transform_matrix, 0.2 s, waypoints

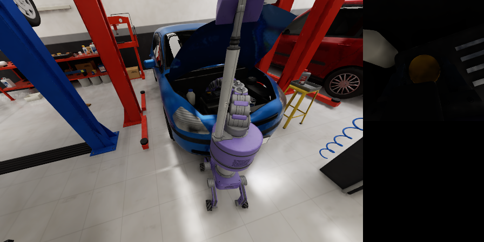R 893 3 793, 73 3 -68, 5 -100 0, 69. Base. Camera -596 371 1586, 76 2 -65, -4 -100 -8
matrix: 0.678 0.046 0.734 0.893 0.031 -0.999 0.034 0.003 0.734 -0.001 -0.679 0.793; gripper: 0.069
base: 0.000 0.000 0.000

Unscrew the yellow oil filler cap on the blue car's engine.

matrix: 0.680 -0.080 0.729 0.893 -0.056 -0.997 -0.057 0.006 0.731 -0.002 -0.682 0.794
base: 0.000 0.000 -0.001
